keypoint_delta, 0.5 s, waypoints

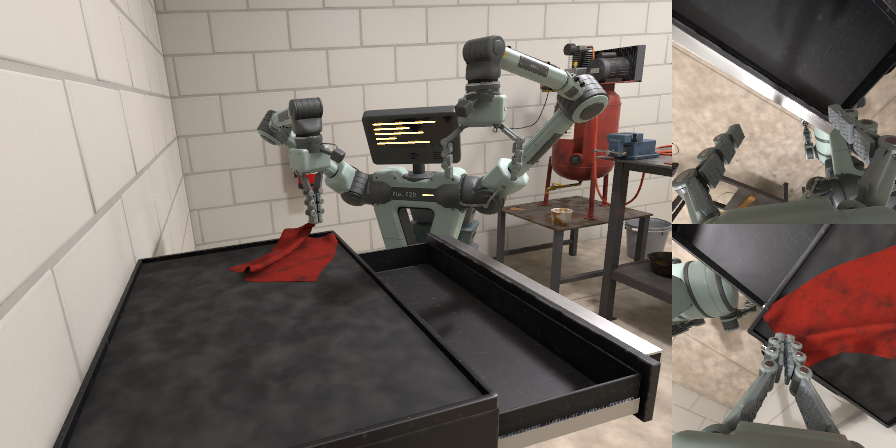R -68 267 1001, 0 100 0, -74 0 -67, 1. L 282 181 883, 0 100 0, -87 0 49, 116. Camera 1291, -2 28 96, 100 7 0

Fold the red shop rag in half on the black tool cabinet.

R515516502498500497504500504
